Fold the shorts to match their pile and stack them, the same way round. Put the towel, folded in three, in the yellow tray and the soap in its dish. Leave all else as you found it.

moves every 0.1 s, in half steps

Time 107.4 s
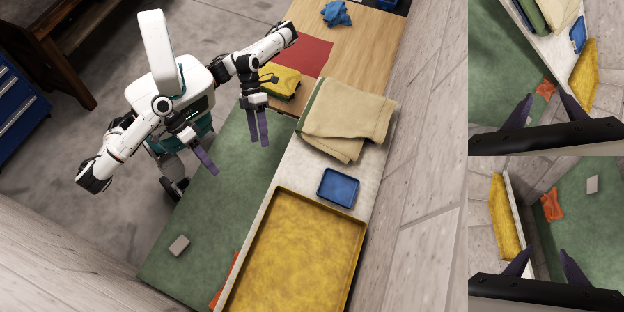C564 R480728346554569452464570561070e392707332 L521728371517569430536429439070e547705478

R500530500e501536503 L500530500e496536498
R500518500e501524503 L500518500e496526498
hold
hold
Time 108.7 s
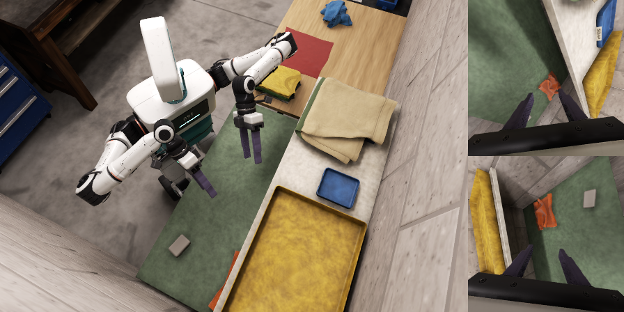C564 R476744331545577456450563560067e386722327 L514744361512573432549436440065e547710468

R478558426501494520500 L467556454501492520500e497502455
R478558426501492520500 L467558454501494518500e495504455
R478556426501492518500 L467556454503494519500
R478556426501494518500 L467556454502492520500
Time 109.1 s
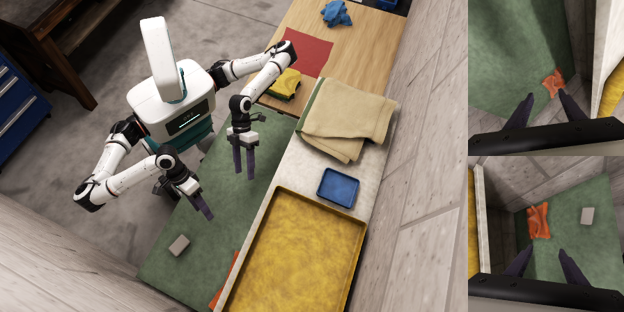C564 R471757314536584459438554557067e381730324 L506757351505575434561446442065e545712457

R478556426501494520500 L467556454501492520500
R478556426501494520500 L469556455501492518500
R480556427501492520500 L469556455503492519500
R478556426501492520500 L467556454503492519500
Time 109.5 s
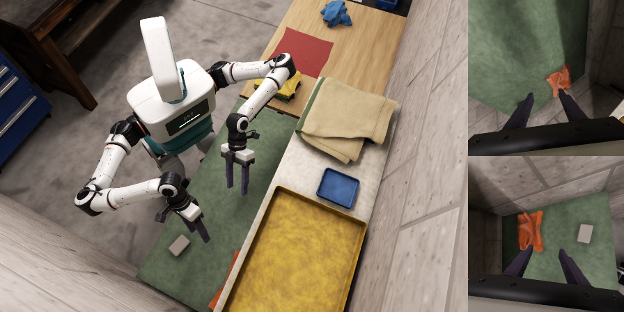C564 R467769298525589461428544554067e380736322 L499769341498577436572457446065e544716445

R482554428500494517500 L469554453501494518500e488522450
R489550437496496516500 L477552450498494514500
R496546446493498512500 L486548445495496511500
R501546449494498510500 L488546443496496509500
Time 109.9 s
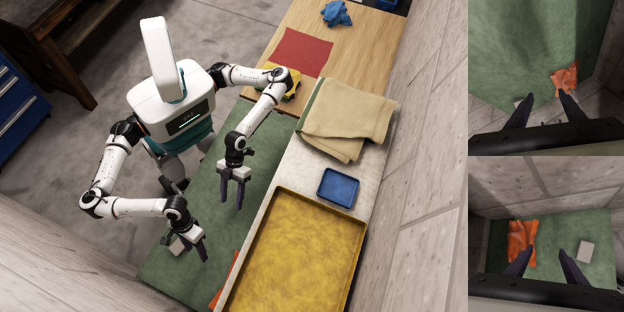C564 R464780284515591460421536550067e382740321 L494781329492576436579465449065e542721434

R500548448493498512500 L491546442497496507500
R500546448491498511500 L489546442494496509500
R499546450492498510500 L488546443494496509500
R500546448492498510500 L488546443496496509500
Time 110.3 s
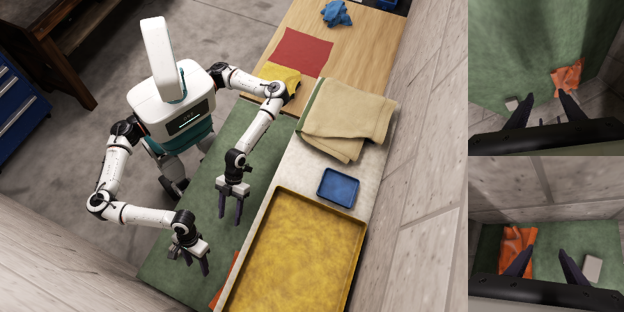C564 R464791272508589456418531547067e387743321 L492791316490574434582469453065e538730424

R500548448492498510500 L488546443496498509500
R501546449492498510500 L490546444494498509500
R501546449494498510500 L488546443494496509500
R500546448494498510500 L489546442496496509500
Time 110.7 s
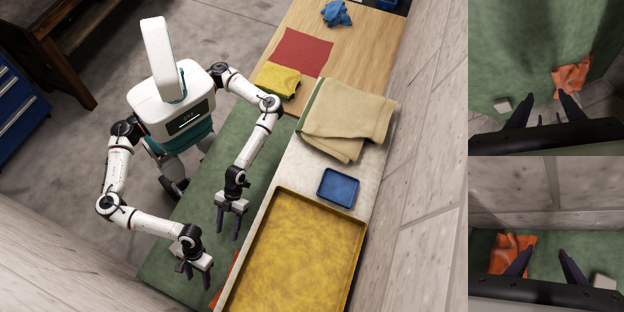C564 R464801261502587451415527545067e393747320 L489801304486571431585473455065e533740415

R499540454492498510500 L491540449497496507500
R499522476 L494522472
hold
R500498500500500500500
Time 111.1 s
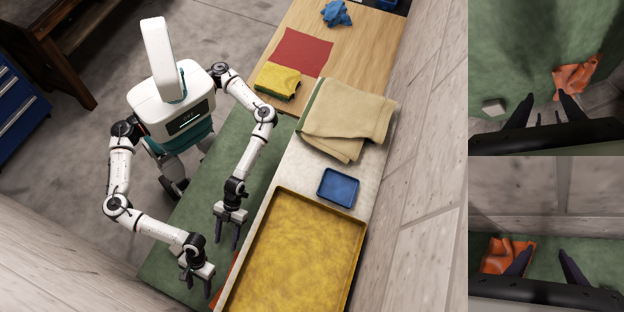C564 R464807255498586448413524543067e396750320 L488807297485570430587476457065e529745411

hold
hold
hold
hold
R501498503
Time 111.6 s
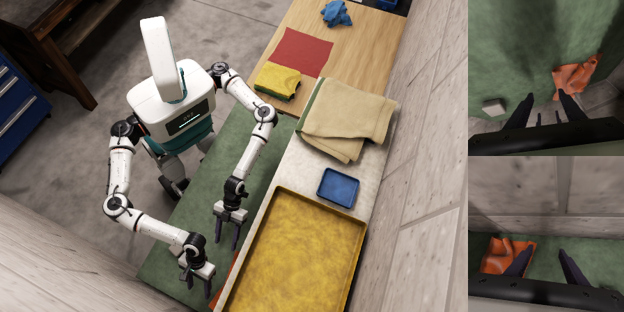C564 R464807254498586449413524543067e397750320 L488807297485570430587476457065e529745411

hold
hold
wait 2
B502500500
B505500500
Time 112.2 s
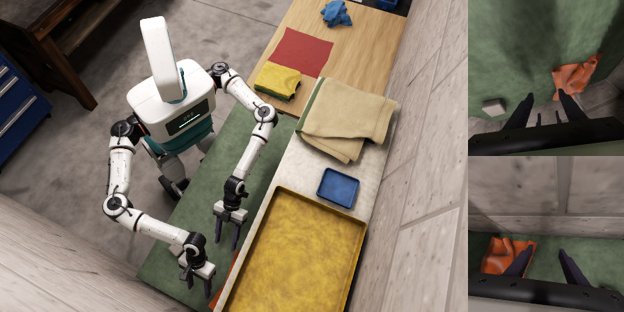C564 R464806255498586449413524543067e397750320 L488807297485570430587476457065e530745411

B507500500
B507500500
hold
hold
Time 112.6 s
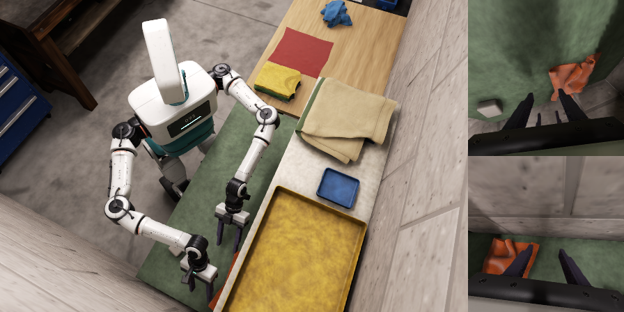C564 R466807252498586449413524543067e398750318 L490807295485570430587476457065e531745409

hold
hold
hold
hold
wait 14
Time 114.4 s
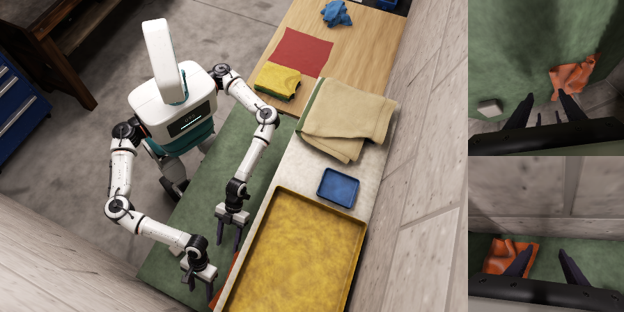C564 R466807253498586449413524543067e398750318 L489807295485570430587476457065e531745409

R515510491498494504492 L513508488501500503487
R530520480494490509500 L524518477502500505500
R538524476494488510500 L528522473503500508500
R538522476494488510500 L529520471503500508500
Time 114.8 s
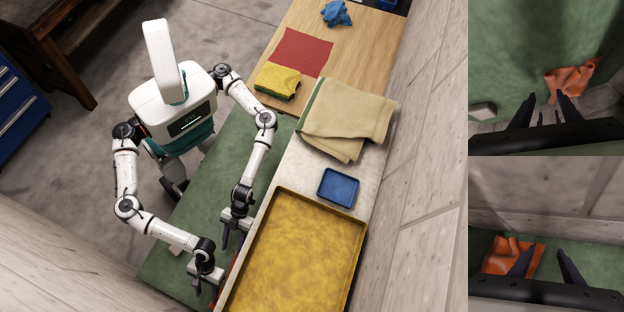C564 R472811249497584446409520536059e406751319 L494810290482571432588480457052e530750407

R535522478494488510500 L529518471501500507500
R532522479494488510500 L526520474501498507500
R520520487497492507500 L517518485504498506500
R507518494501496507500 L504518495504500506500
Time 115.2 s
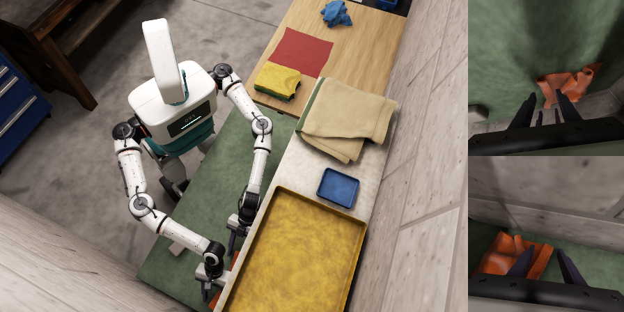C564 R477815245495582443405514529059e416754322 L499814286478571433589486456052e526758405

R501516498502496505500 L500518500501500507500
R500516500502496505500 L502518501501500507500
R499516502504498506500 L502516501504500506500
R500518500504498506500 L498516499504500506500
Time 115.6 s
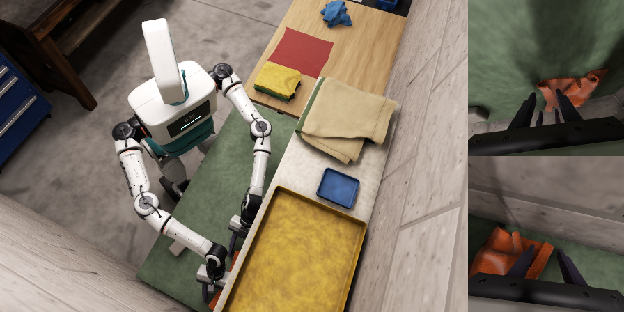C564 R477819245492583445404509527059e420756323 L499818286475572435589492456052e525761404

R500518500501498507500 L498516499503500508500
R500514500501498507500 L500518500503500508500
R500508500
L500504500
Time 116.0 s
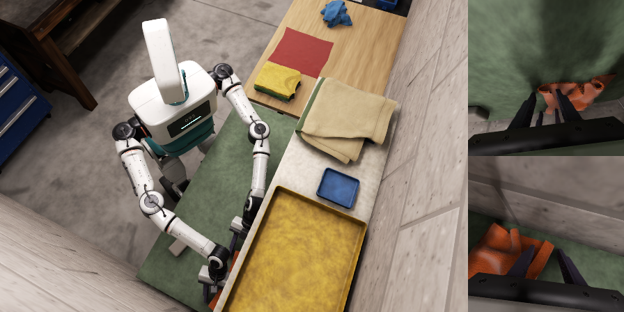C564 R477822245490584446404505526059e424758325 L499821286471572436590497456052e523764403

hold
hold
hold
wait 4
R496502500500500500492 L497498501500500500494
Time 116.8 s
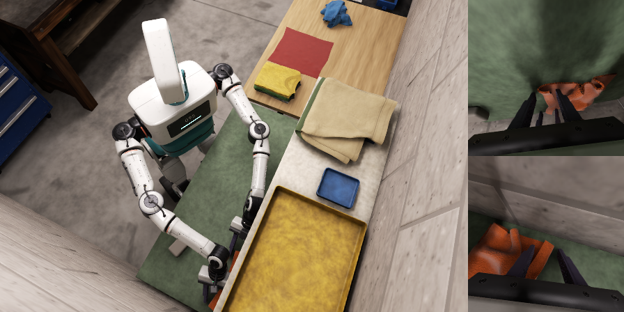C564 R477822245490584446404505526059e424758325 L499821286472572436590496456052e523764403

R493502501500500500485 L495498502500500500488
R491500501 L495500502
R493500501500500500482 L495502502500500500482
R493500501 L494500504
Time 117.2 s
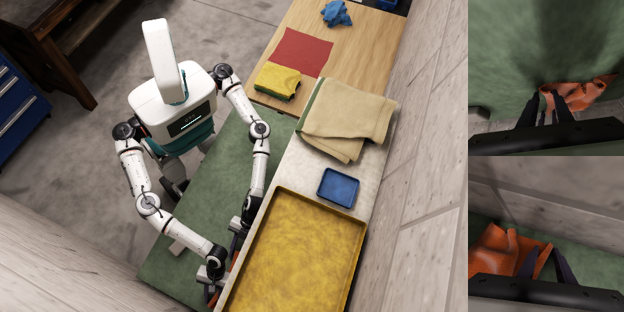C564 R476822245490584446404505526038e421757324 L497821287472572436590496456034e523764404

R490500503500500500492 L494500504500500500493
R490500503 L494500504
R493500501500500500493 L492500503500500500494
R493500501 L495500502
